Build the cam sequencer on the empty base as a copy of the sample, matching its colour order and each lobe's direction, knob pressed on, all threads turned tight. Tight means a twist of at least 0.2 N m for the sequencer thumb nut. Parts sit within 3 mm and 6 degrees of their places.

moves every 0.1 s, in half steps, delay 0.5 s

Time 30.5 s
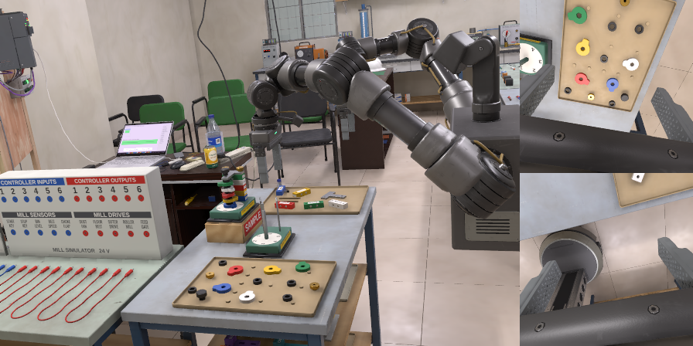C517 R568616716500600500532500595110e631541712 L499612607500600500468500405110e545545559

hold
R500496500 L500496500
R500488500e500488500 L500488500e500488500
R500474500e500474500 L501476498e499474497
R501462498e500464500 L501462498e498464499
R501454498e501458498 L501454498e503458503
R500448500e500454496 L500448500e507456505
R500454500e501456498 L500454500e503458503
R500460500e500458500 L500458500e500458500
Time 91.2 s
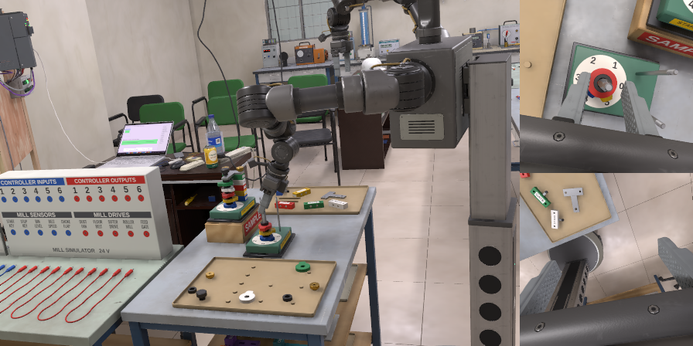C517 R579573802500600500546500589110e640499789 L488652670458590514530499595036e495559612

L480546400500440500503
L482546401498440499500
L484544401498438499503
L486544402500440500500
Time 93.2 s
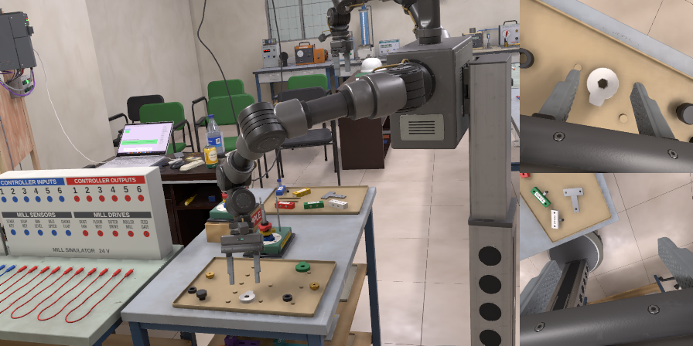C517 R579573802500600500546500589110e640499789 L473679588496590456401500510058e497573582

L501548498499500502500
L501550498e506542507
L500538500
L501522498
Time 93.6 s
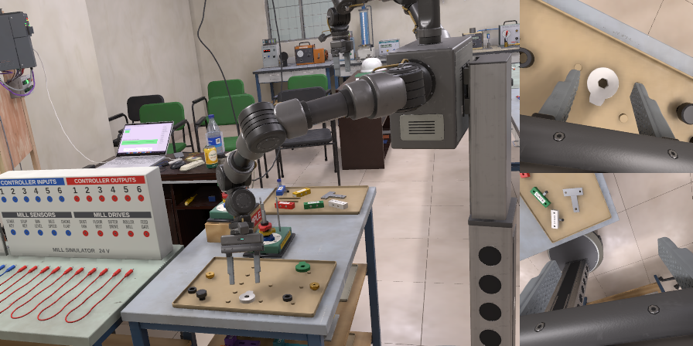C517 R579573802500600500546500589110e640499789 L473679588496590456401500510058e497573582

L502508501502500501500
hold
L500498500500500500468
hold
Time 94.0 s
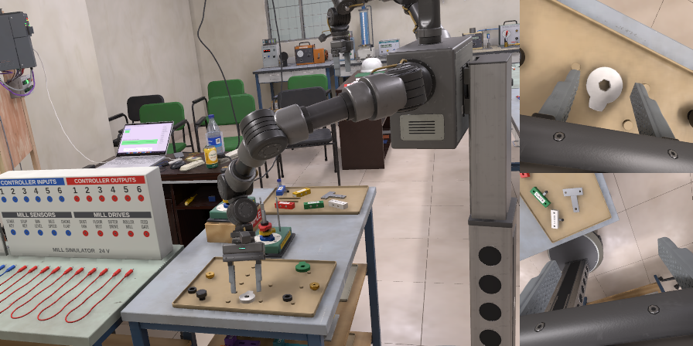C517 R579573802500600500546500589110e640499789 L473688588495590456401500510058e498581584

hold
hold
hold
hold
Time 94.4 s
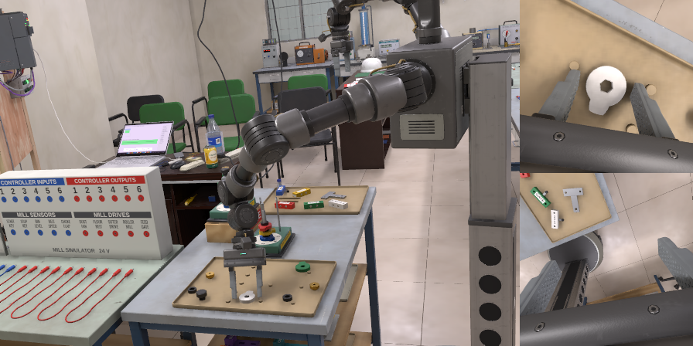C517 R579573802500600500546500589110e640499789 L474690587495590456401500510058e498582584

hold
hold
L502470510500508500500
L503442523500518500500
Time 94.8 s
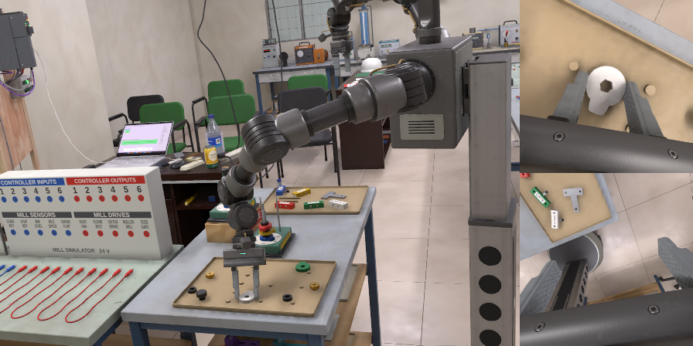C517 R579573802500600500546500589110e640499789 L473690587495590456401500510041e498582585

L507438549500538500500
L509446574500556500500
L511452585500564500500
L510454587498566499500
L511456585498564499500e490464537
L512454588500564500500
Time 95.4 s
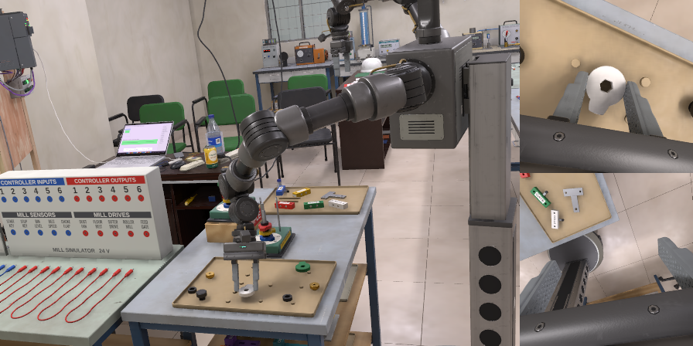C517 R579573802500600500546500589110e640499789 L474682591491590457402499520041e497575583

L512452588500564500500
L514452589500564500500
L514454589501564498500
L514454589501564498500
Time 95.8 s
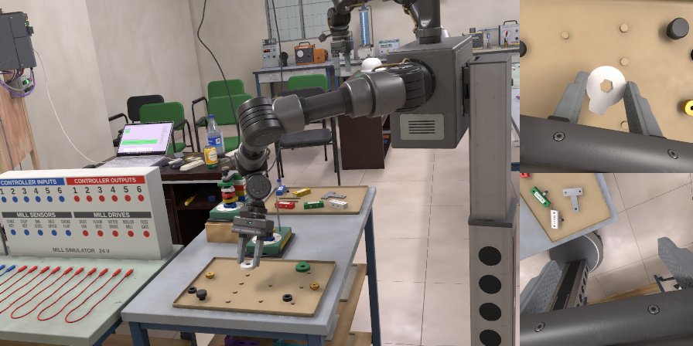C517 R579573802500600500546500589110e640499789 L476671609472590466422500563041e495568589

L516454590500566500500e500462520
L516456588500564500500
L516460588502564501500
L518468589502564501500
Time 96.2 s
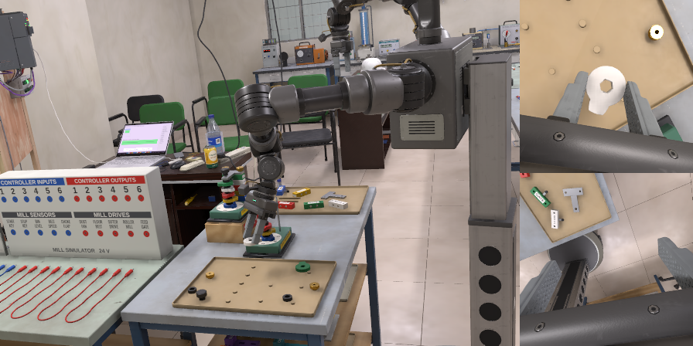C517 R579573802500600500546500589110e640499789 L479661628459590482460500592041e495561595

L518480584500560500500
L516490574501554498500
L513498560501546498500
L511504546502534501500
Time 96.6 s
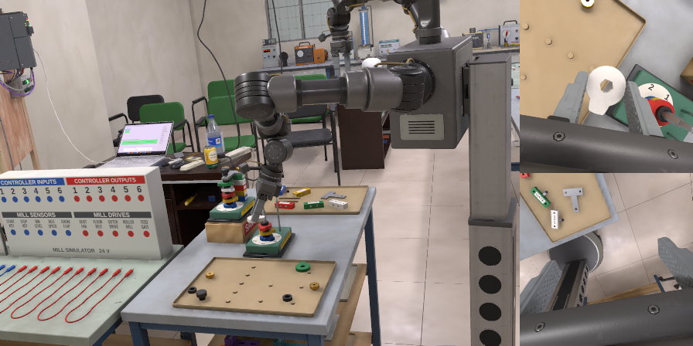C517 R579573802500600500546500589110e640499789 L483652647456590503508501600041e495554599

L509506530502522501500e499504506
L504504517500514500500
hold
L502500501
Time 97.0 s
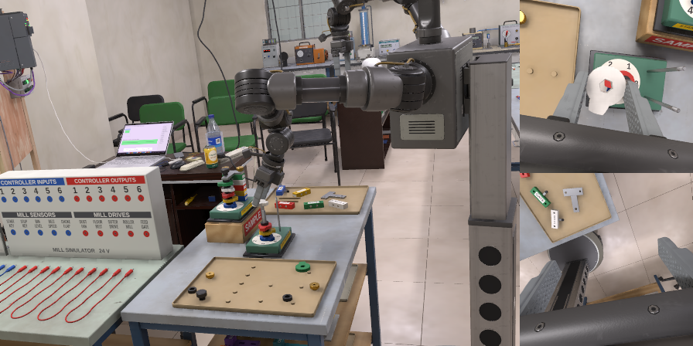C517 R579573802500600500546500589110e640499789 L487648665462590521549500587041e495554600

hold
hold
hold
hold
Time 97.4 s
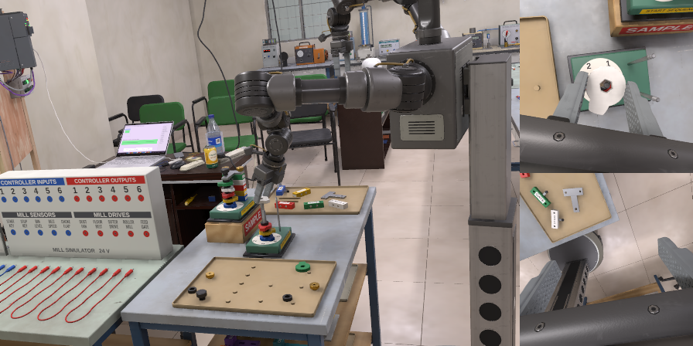C517 R579573802500600500546500589110e640499789 L488649671465590527562500578041e495555601

L500502500
L500506500503498499500
L500516500
L500524500500500500500
L500528500
L500528500
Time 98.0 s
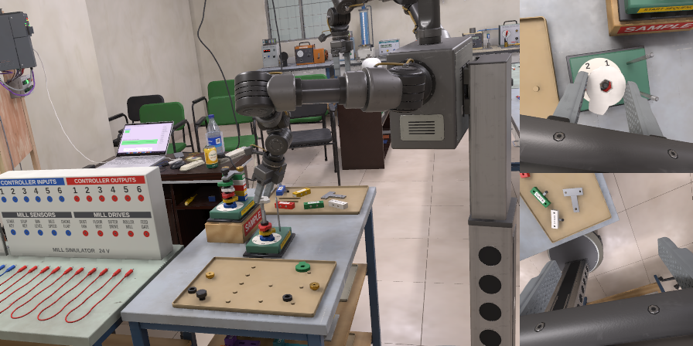C517 R579573802500600500546500589110e640499789 L488649671465590527562500579041e495555601

L500530500
L500532500
L503540499
L500548500
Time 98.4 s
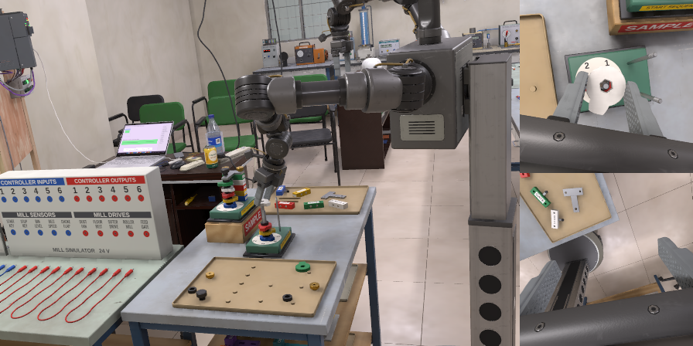C517 R579573802500600500546500589110e640499789 L488653671466590527561500579041e494559601

L500536500
L500522500
hold
L500502500
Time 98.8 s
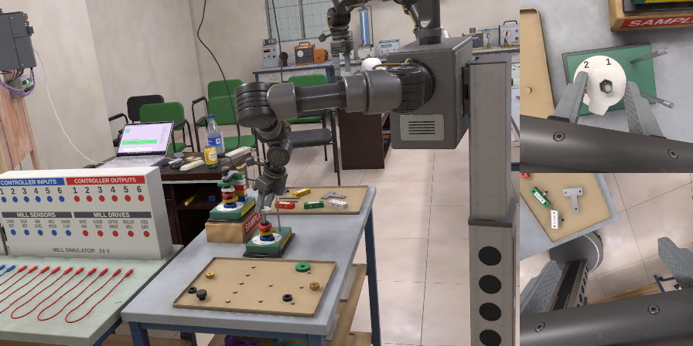C517 R579573802500600500546500589110e640499789 L488659671465590527561500579041e494565602

hold
hold
L500500500500500500513
hold
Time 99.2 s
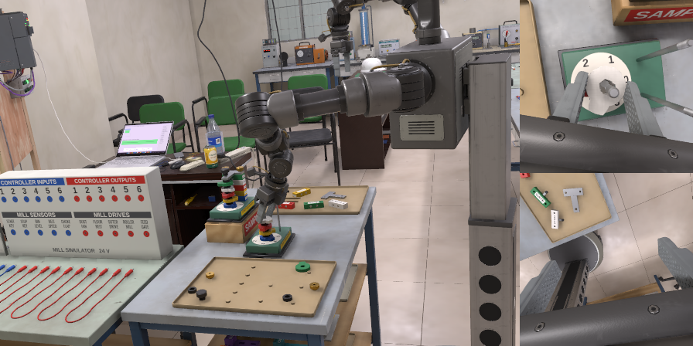C517 R579573802500600500546500589110e640499789 L488666671465590527561500579041e494569602

hold
hold
L501496498
L501472498
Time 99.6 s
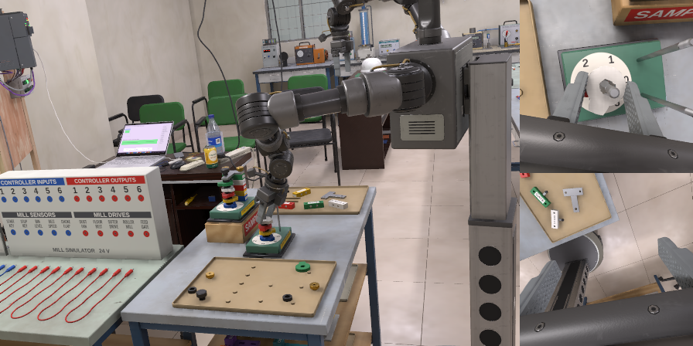C517 R579573802500600500546500589110e640499789 L488666671465590527561500579041e494569602

L499444497e501450498
L491422492500498500500e501436487
L481416479500496500497e505434469
L461434455500492500500e508456442
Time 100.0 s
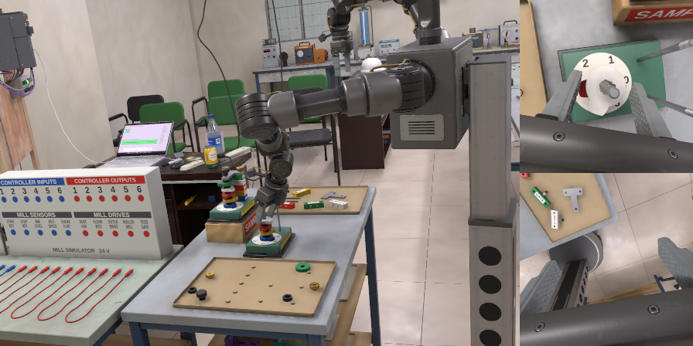C517 R579573802500600500546500589110e640499789 L488666671465590527561500579054e494569602

L444466434498490499500e511476430
L433488423500488500500
L428498419500488500496
L430504420500488500500
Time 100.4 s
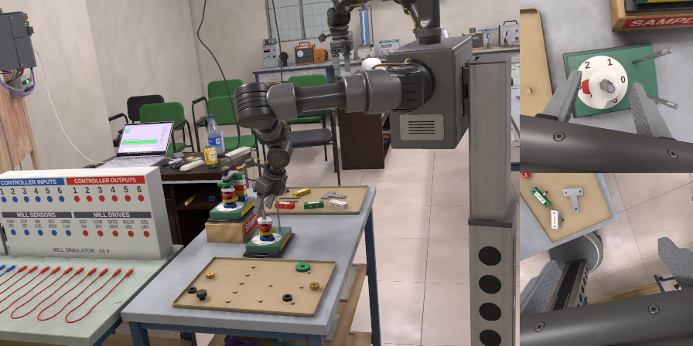C517 R579573802500600500546500589110e640499789 L488656670465590527561500579054e494561600

L431506422500488500500
L435516424500488500500e514512452
L435528424500488500497e513516460
L436542426500488500500e512524468
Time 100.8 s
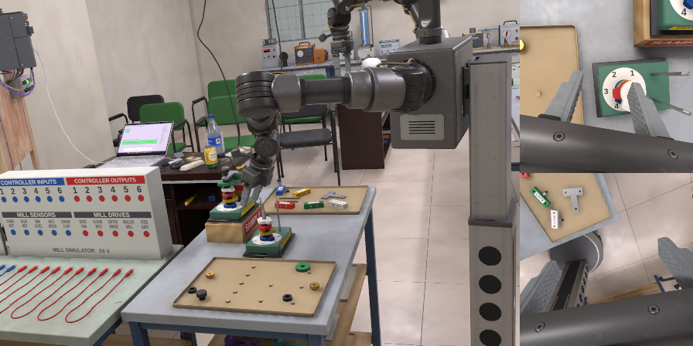C517 R579573802500600500546500589110e640499789 L475647655463590524555500584047e497555582

L441550431499488502500e507528479
L445558435499490502500
L447564440500490500497
L449568441500490500500
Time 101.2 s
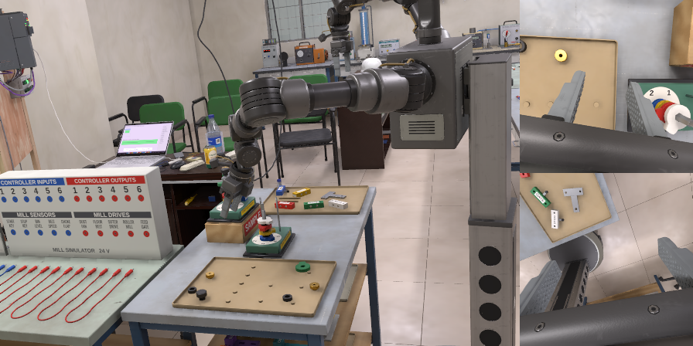C517 R579573802500600500546500589110e640499789 L460649639462590521547500588044e500558571

L450566444499492502500
L455560448499492502500
L463552455500492500500
L472538468502494501500
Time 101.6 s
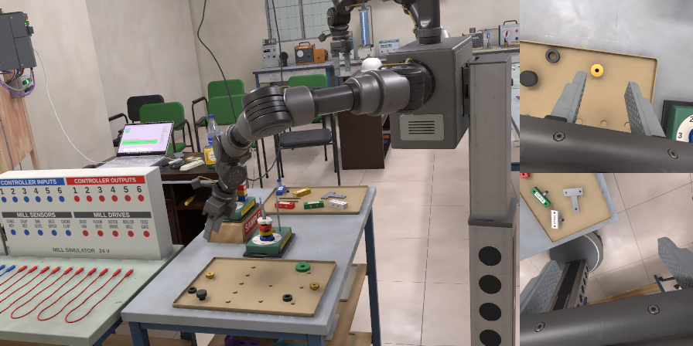C517 R579573802500600500546500589110e640499789 L447661624460590517540500592041e501565568

L483524479
L491510490499498502500
hold
L500500500
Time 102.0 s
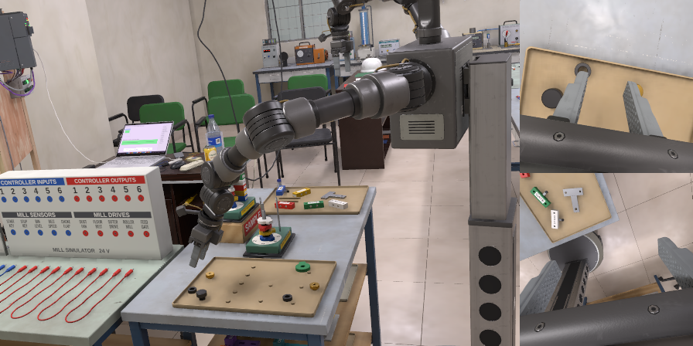C517 R579573802500600500546500589110e640499789 L436675612459590514533500594041e501574570

hold
L500504500
L500526500
L503546499
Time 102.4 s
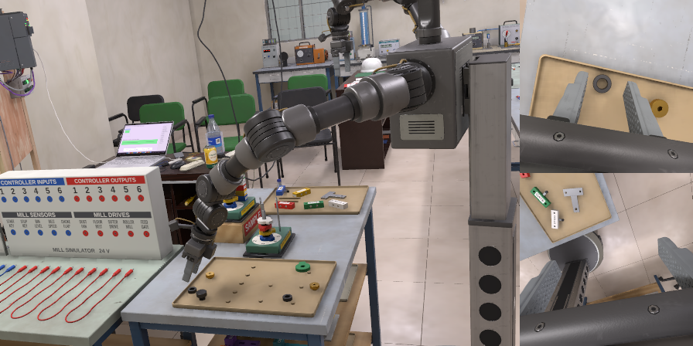C517 R579573802500600500546500589110e640499789 L433679608459590514531500595041e501577571

L503550499
L500540500
L500522500
hold
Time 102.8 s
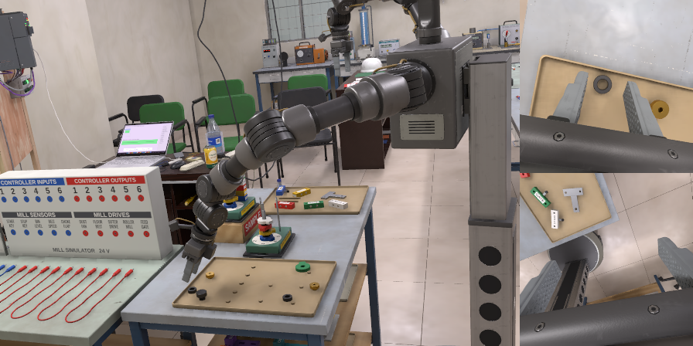C517 R579573802500600500546500589110e640499789 L433680608458590514531500595041e501578572

hold
L503498499500500500468
hold
hold
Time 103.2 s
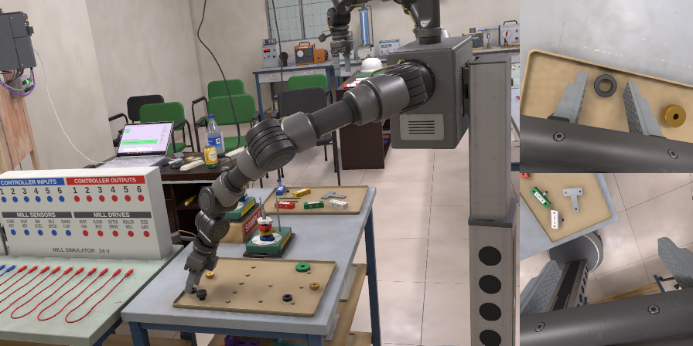C517 R579573802500600500546500589110e640499789 L433690608459590514531500595041e501584575

hold
L500500500
hold
hold
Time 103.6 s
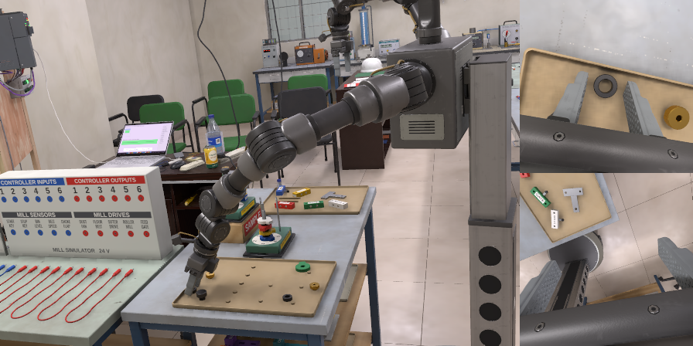C517 R579573802500600500546500589110e640499789 L433690608458590514531500595041e501584575

hold
L506472507500504500500
L516444518500508500500
L534436541500518500500
L554442562500530500500
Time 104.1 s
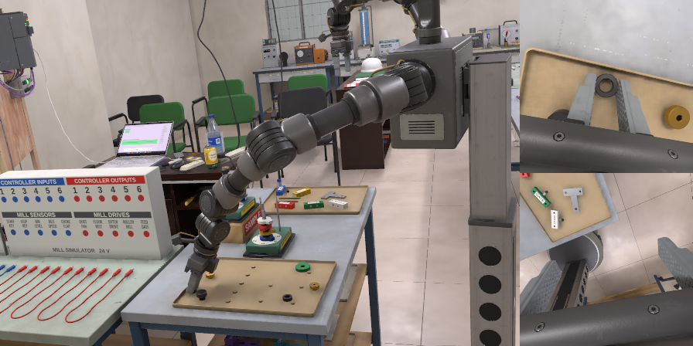C517 R579573802500600500546500589110e640499789 L433690608458590514531500595024e501584575

L561446575500536500500
L562448577501536498500
L563450575501534498500
L563450575501536498500e495466507
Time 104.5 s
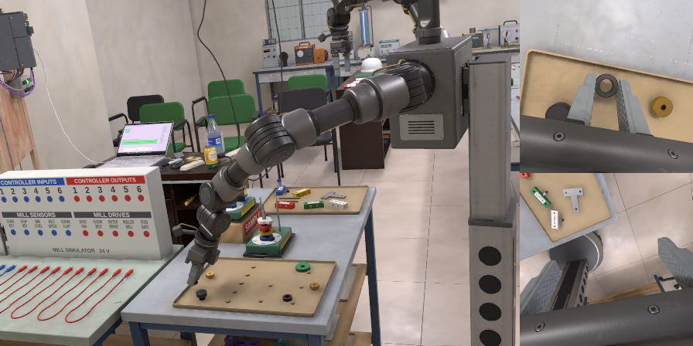C517 R579573802500600500546500589110e640499789 L437681613459590517538500593024e502577570

L563448575500536500500e493460512
L563448575500536500500
L566448574501536498500
L565448576501536498500
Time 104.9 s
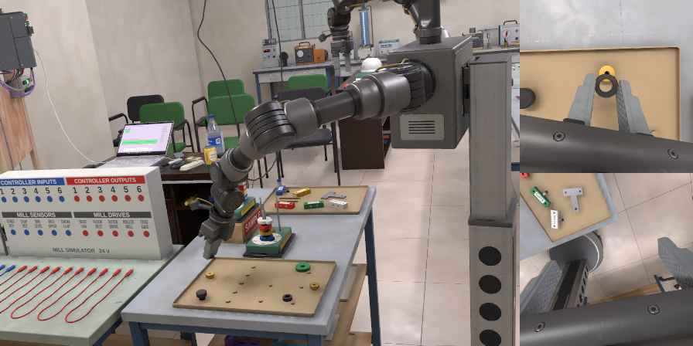C517 R579573802500600500546500589110e640499789 L451669628465590526560500580024e502570567

L563452575498534499500
L566458574498536499500
L564468574501536498500e488474543
L562480568501532498500
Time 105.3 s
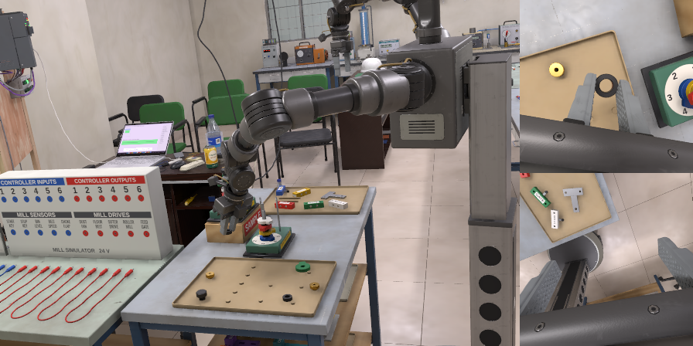C517 R579573802500600500546500589110e640499789 L465658644473590535580500561024e500562570

L550492556500526500500
L540502544500522500500
L526506526501514498500
L515504515501508498500
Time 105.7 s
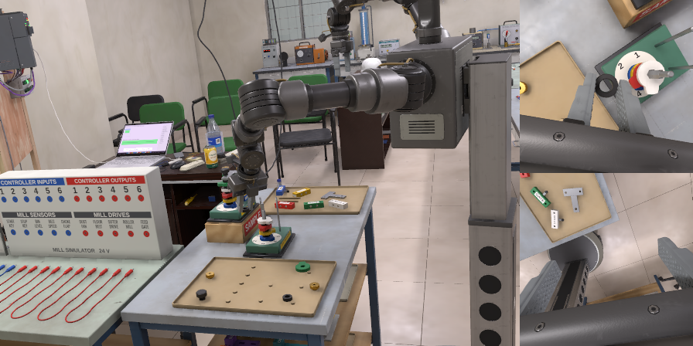C517 R579573802500600500546500589110e640499789 L479649660483590540593500538024e498556578

hold
L501500503
hold
hold
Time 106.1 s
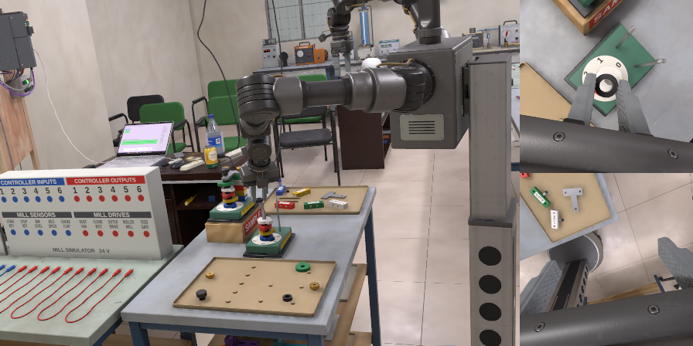C517 R579573802500600500546500589110e640499789 L488649670490590542597500522024e496556586

L500502500
L501506498501500503500
L501514498
L501522498500500500500
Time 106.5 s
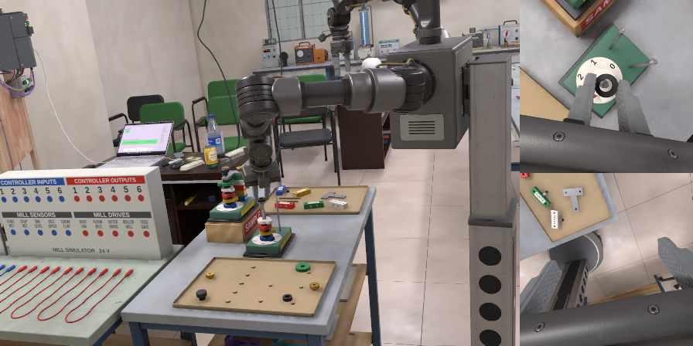C517 R579573802500600500546500589110e640499789 L489649671491590543598500521024e496556587

L500526500
L499526502
L500526500
L503528499
L502532501
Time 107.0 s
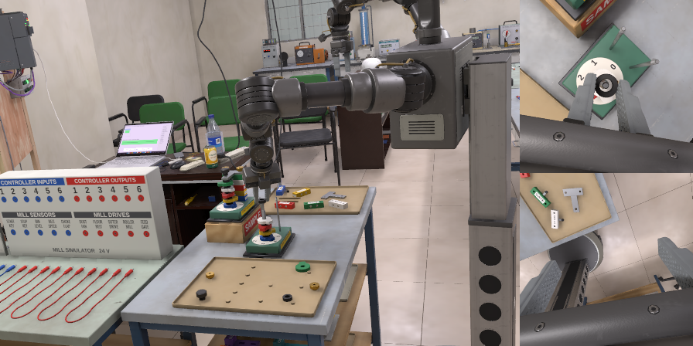C517 R579573802500600500546500589110e640499789 L489651671490590543598501521024e496558587

L500534500
L500528500
L500520500
hold
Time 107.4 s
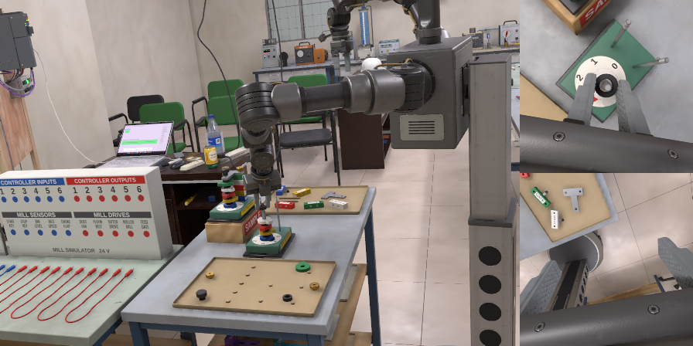C517 R579573802500600500546500589110e640499789 L489656671491590543598500521024e496561588

hold
hold
hold
L500500500500500500512
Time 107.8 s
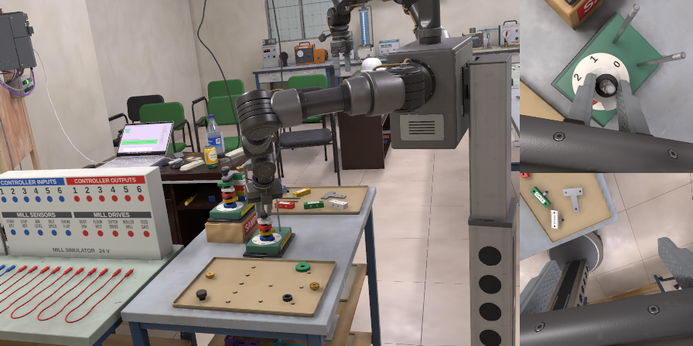C517 R579573802500600500546500589110e640499789 L489663671491590543598500521024e495567589

hold
hold
hold
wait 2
L506492492
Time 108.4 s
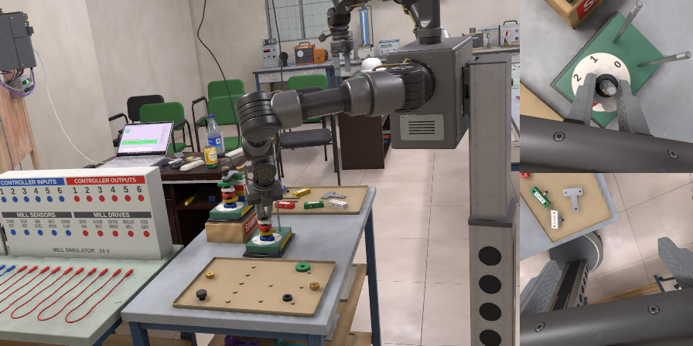C517 R579573802500600500546500589110e640499789 L489664671491590543598500521024e496567589

L512474477e503474477
L524480456500502500507
L540512432500504500500
L550536415500504500511e526534415
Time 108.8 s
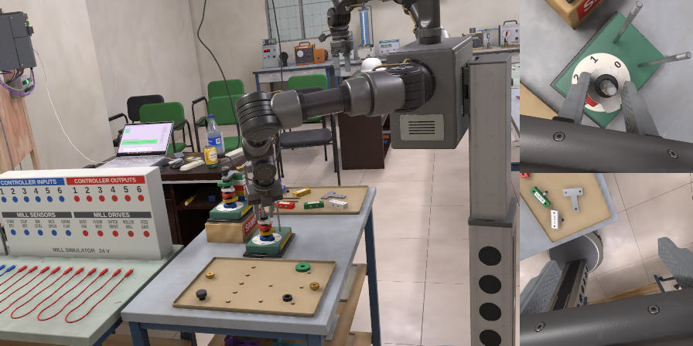C517 R579573802500600500546500589110e640499789 L489664671491590543598500521036e495567589

L552544409500504500500e533540410
L550544410501504498505e539538410
L552544411501504498500e544534412
L550540415500504500504e548530419
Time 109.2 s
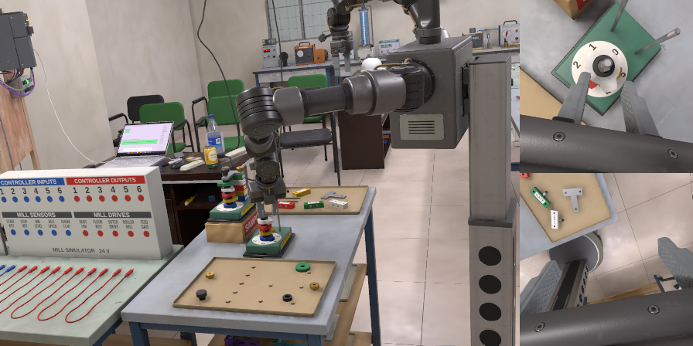C517 R579573802500600500546500589110e640499789 L494662662491590543598501520043e497565580

L548536420500504500500e551526422
L539532430e549522432
L529524449500502500500
L517514470
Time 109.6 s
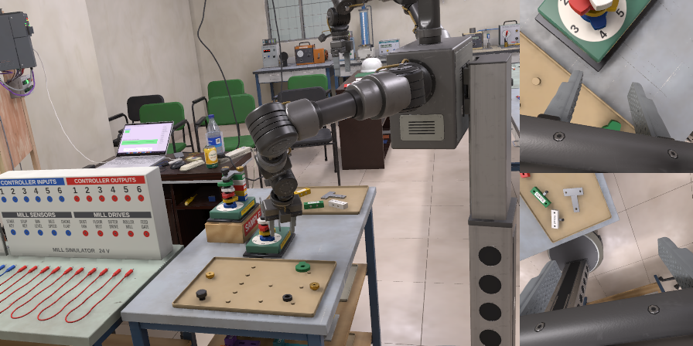C517 R579573802500600500546500589110e640499789 L505672642493590543599500517052e505573560

L507506488
L501502498500500500503
hold
hold
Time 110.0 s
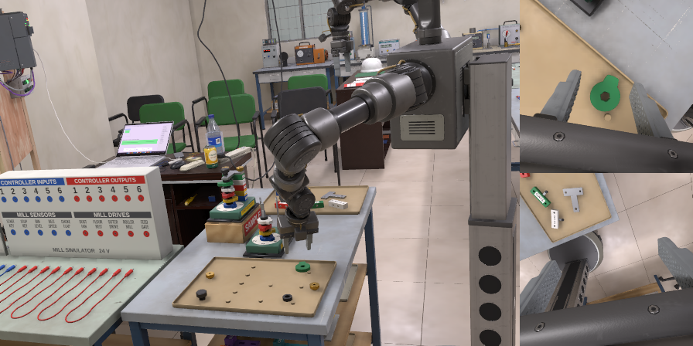C517 R579573802500600500546500589110e640499789 L513678627493590544599500515056e515578547

hold
hold
hold
hold
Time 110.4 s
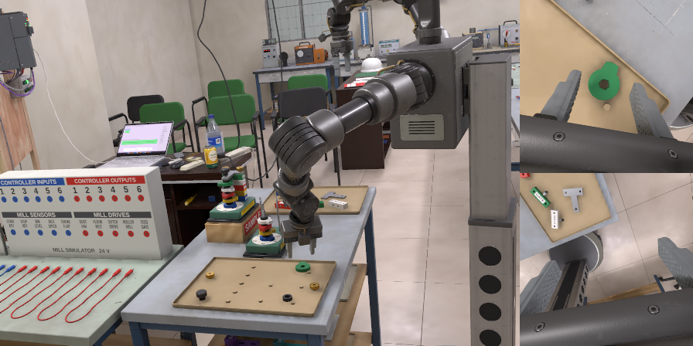C517 R579573802500600500546500589110e640499789 L514679626493590544599500515056e516578545

L502524501
L503548499
L503550499499498497500
L501540498
L500522500
